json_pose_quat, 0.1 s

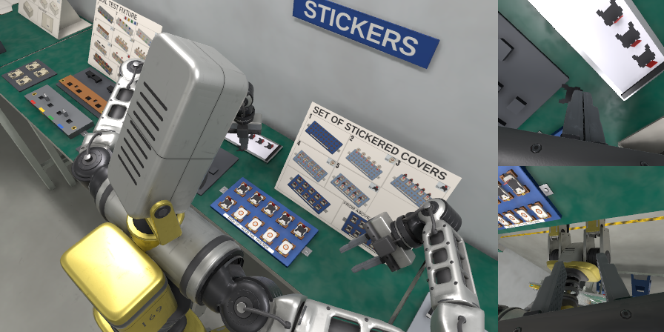R 315 -294 159, -47 47 -74, -27 -88 -39, 39. L 485 183 73, 1 0 -100, 59 -80 1, 0. Base. Camera -105 -349 899, 49 42 -76, 65 -76 0
{"right": {"position": [0.315, -0.294, 0.159], "rotation": [0.231, -0.931, 0.076, 0.272], "gripper": 0.039}, "left": {"position": [0.485, 0.183, 0.073], "rotation": [0.003, 0.950, 0.313, 0.004], "gripper": 0.000}, "base": [0.000, 0.000, 0.000]}

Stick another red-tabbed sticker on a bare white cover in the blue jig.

{"left": {"position": [0.448, 0.153, 0.076], "rotation": [0.004, 0.921, 0.390, 0.000]}}
